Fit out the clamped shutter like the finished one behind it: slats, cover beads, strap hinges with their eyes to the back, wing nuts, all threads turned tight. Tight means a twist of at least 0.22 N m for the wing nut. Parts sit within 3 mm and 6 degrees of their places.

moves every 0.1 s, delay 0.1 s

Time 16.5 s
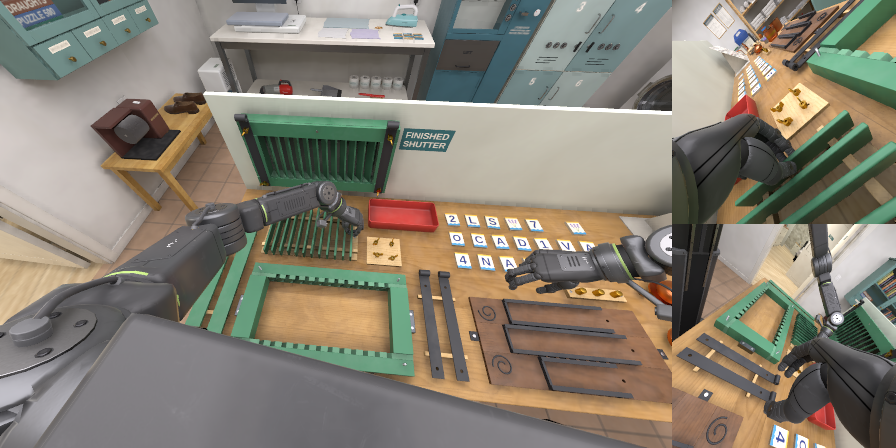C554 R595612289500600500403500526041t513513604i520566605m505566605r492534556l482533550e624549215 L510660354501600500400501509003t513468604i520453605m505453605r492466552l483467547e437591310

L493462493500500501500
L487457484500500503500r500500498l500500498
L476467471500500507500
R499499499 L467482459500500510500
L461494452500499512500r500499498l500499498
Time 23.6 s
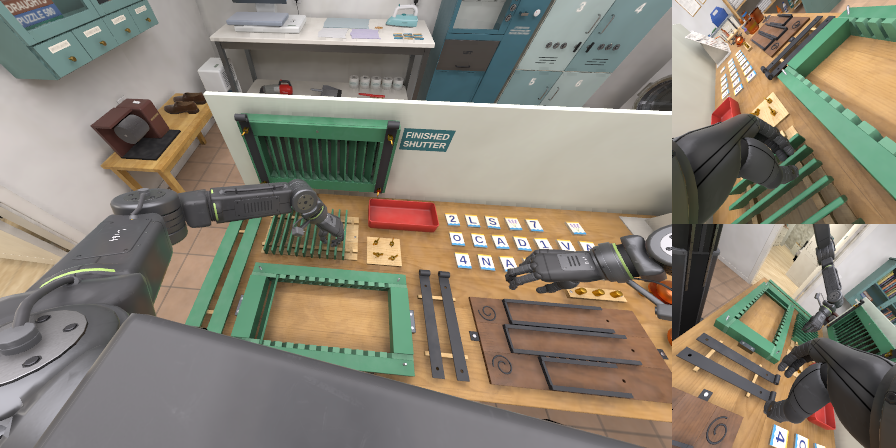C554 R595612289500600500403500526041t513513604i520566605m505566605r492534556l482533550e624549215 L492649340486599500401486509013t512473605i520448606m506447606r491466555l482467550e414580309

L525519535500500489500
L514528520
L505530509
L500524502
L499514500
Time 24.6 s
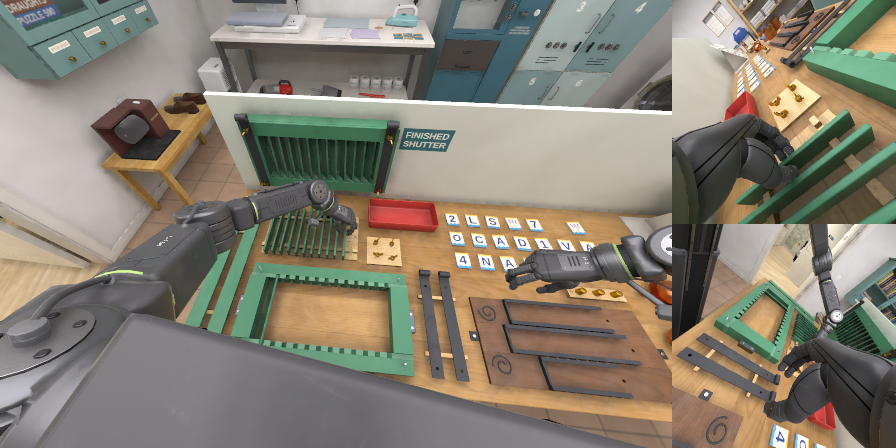C554 R595612289500600500403500526041t513513604i520566605m505566605r492534556l482533550e624549215 L503660355500600500400500509013t512473605i520448606m506447606r491466555l482467550e432589310

hold
Lt500495500i500506500m500506500
Lt500498499i500502499m500502499
Lt501493497i499504498m499504498r500500499
L498500499t501488495i499505497m499505496r500500497l500500498
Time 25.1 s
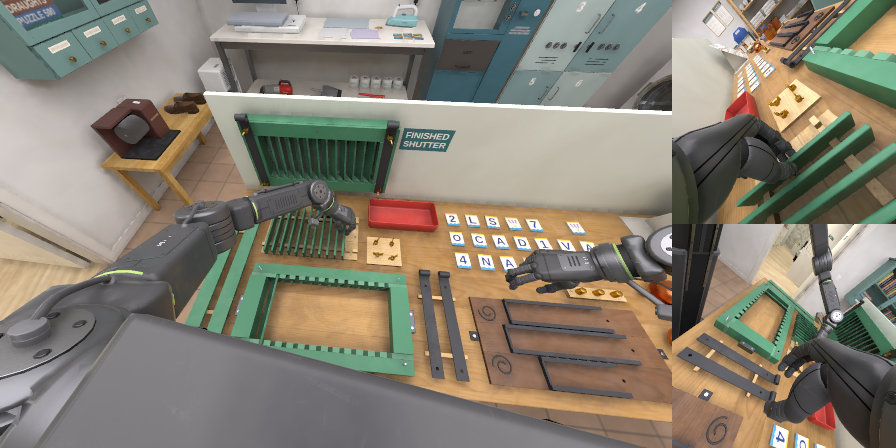C554 R595612289500600500403500526041t513513604i520566605m505566605r492534556l482533550e624549215 L503660355500600500400500509004t512470605i520453606m506453606r491466555l482467550e432589310

Lt502486495i499506498
Li499506498
Lm500506498r500500498l501500498
L499497499t501488496i498507497r500500498
L499486499r500500498l501499498
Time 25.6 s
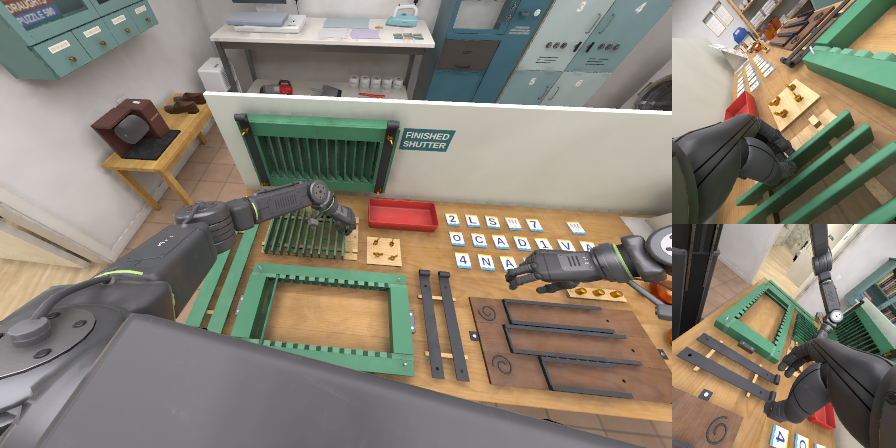C554 R595612289500600500403500526041t513513604i520566605m505566605r492534556l482533550e624549215 L503660355500600500400500509003t513468604i520453606m505453605r491466552l482467547e432589310

L498473498e488486506
L494462490500500502500m499506497r500500498l500500498e476478506
L488458479500500504500e468475505
L479469464500500508500e462477499
L472483452500500511500i499506498r500499498l500499498
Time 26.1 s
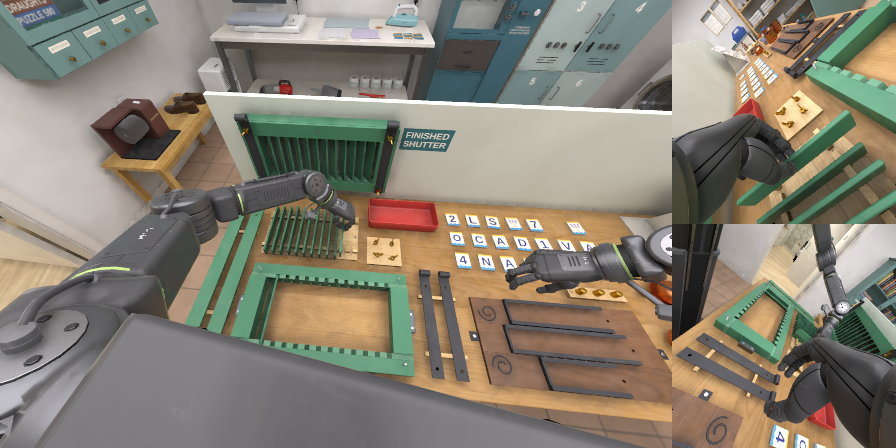C554 R595612289500600500403500526041t513513604i520566605m505566605r492534556l482533550e624549214 L501647351496600500400496509003t512469604i520454605m505453606r492466549l482467545e425583312

L468495444500500513500
L467499442500500514500
L466500441500500515500
L466500441500499515500
L466501441500499515500r500499499l500499500
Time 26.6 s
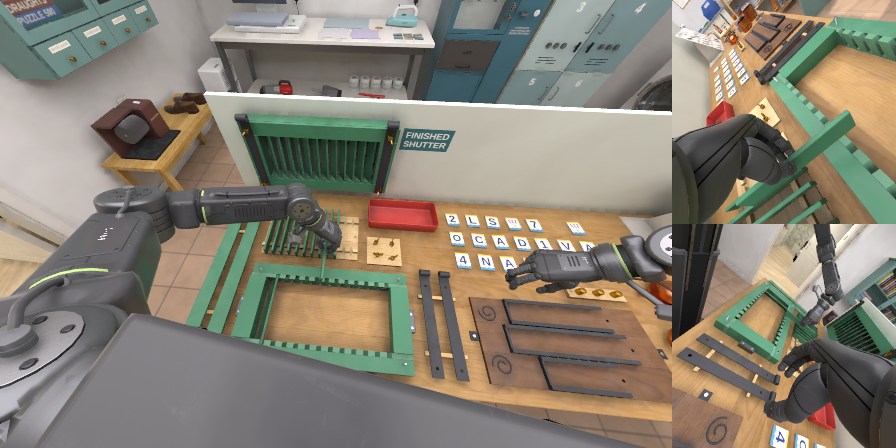C554 R595612289500600500403500526041t513513604i520566605m505566605r492534556l482533550e625549215 L487645327477597502403477508003t512469604i520453605m505453606r492465548l482465543e409577308

L466501441500500515500e481495489
L466501441500500515500
L466501441500500515500
L467502442500500515500
L468505446500500514500e492502492
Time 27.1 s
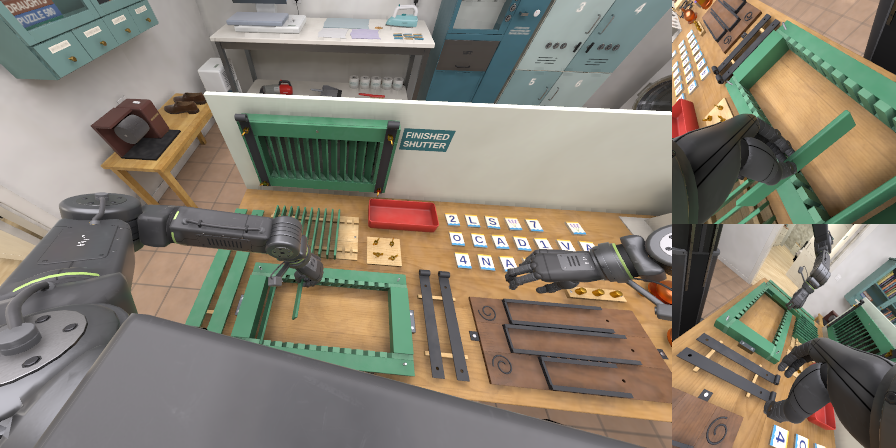C554 R596612289500600500403500526041t513513604i520566605m505566605r492534556l482533550e625549215 L472645302456590502410456507003t512469604i520453605m505453606r492464547l482465543e399575302

L474514462e496500496
L480522480499500505500
L488519494
L494511498
hold
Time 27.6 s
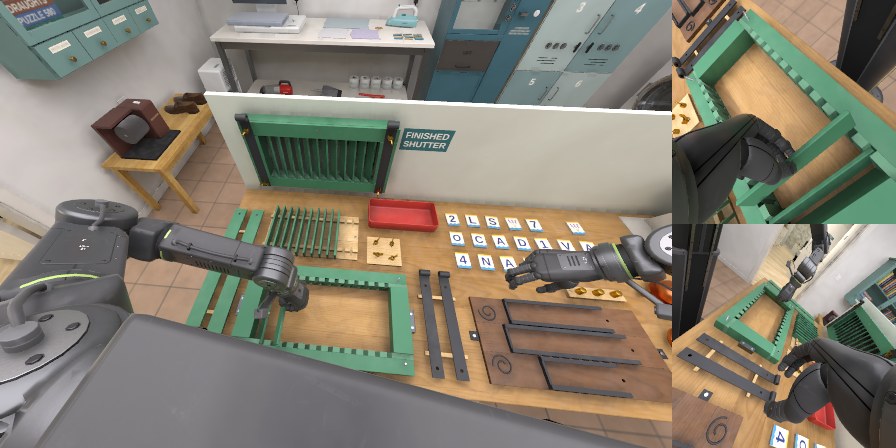C554 R596612289500600500403500526041t513513604i520566605m505566605r492534556l482533550e625549215 L462651291447585502416447507003t512469604i520453605m505453606r492464547l482465543e397576300

hold
hold
L499502500501500504500
L499504501502500508500e515503511
L498506501502500508500e516501513
L499505501e511498510
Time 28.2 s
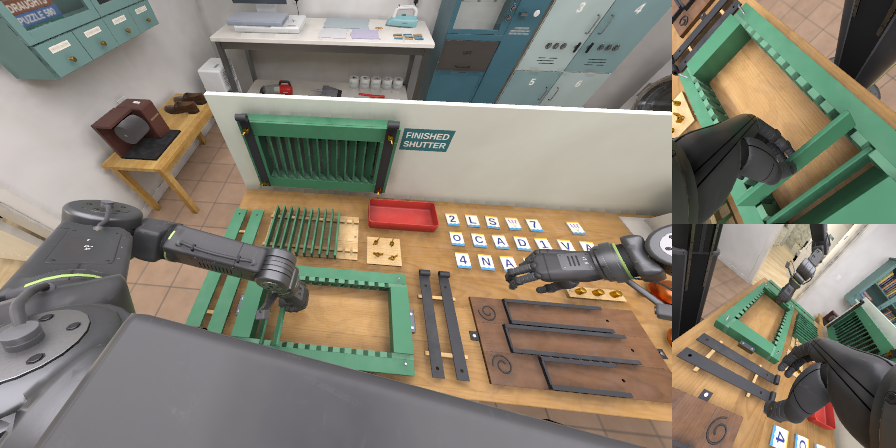C554 R596612289500600500403500526041t513513604i520566605m505566605r492534556l482533550e625549215 L462653291443582503418443507003t512469604i520453605m505453606r492464547l482465543e399577301

L499504501e505498506
L500502501502501500500
L501503500
L502504499502501499500
L499506498
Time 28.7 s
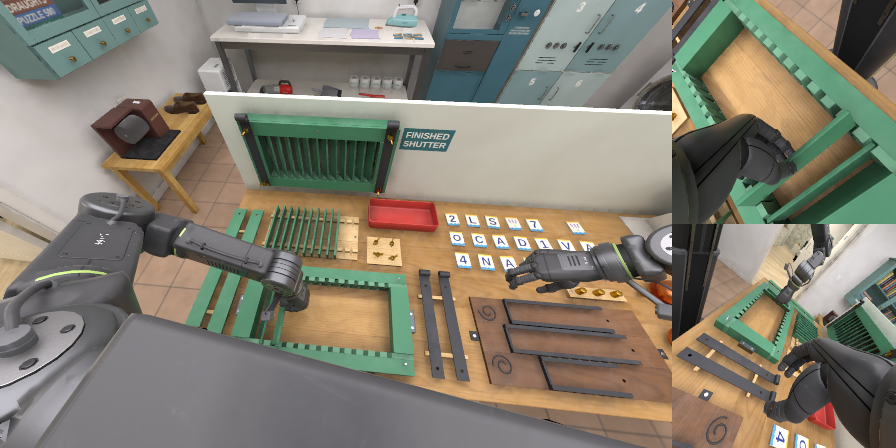C554 R596612289500600500403500526041t513513604i520566605m505566605r492534556l482533550e625549215 L462654291440580505420440506003t512468604i520453605m505453606r492464547l482465543e402577303

L495507498
L490510499
L487512499
L487514500
L489513500
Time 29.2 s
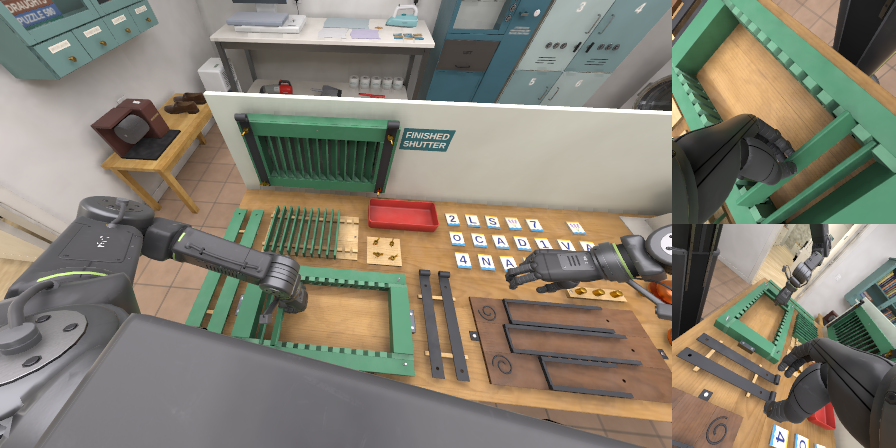C554 R596612289500600500403500526041t513513604i520566605m505566605r492534556l482533550e625549215 L460658291441580506420440506002t512468604i520453605m505453606r492464547l482465543e401578302

L493509500
hold
hold
hold
Lt501491497i499505498m500504498
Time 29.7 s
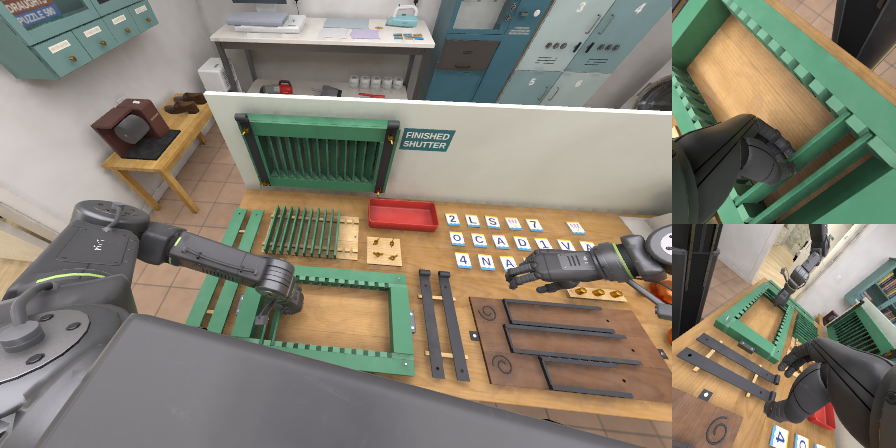C554 R596612289500600500403500526041t513513604i520566605m505566605r492534556l482533550e625549215 L457661291441580506420440506003t512469604i520454605m505453605r492464547l482465543e399578300

Lt500497499i500502499m500501499
Lt500501500i500499500m500499500
Lt500501500i500498500m500499500
Lt500502500i500498500m500498500
Lt500502500i500497500m500497500
Lt500503500i500497500m500496500
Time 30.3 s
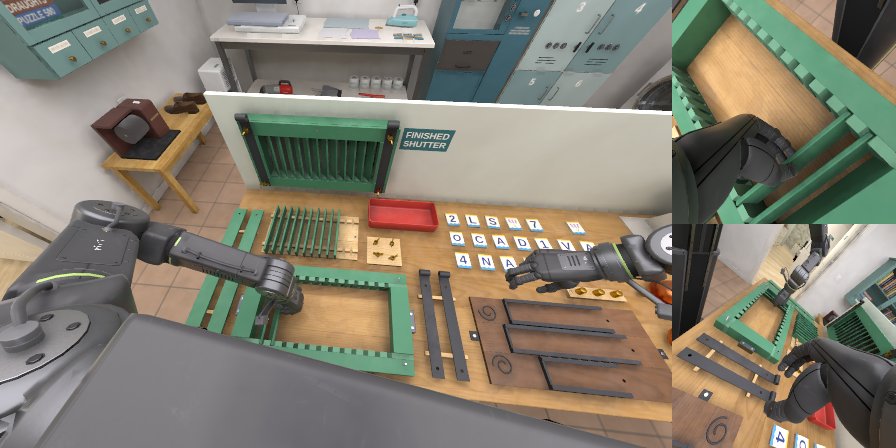C554 R596612289500600500403500526041t513513604i520566605m505566605r492534556l482533550e625549215 L457661291441580506420440506007t512471605i520451605m505451606r492464547l482465543e399578300

Li500497500r500500501l500500501
Lr500501503l500502502
Ll501502505
L500498499r500501506l500501503
L506489499r500501504l500500502
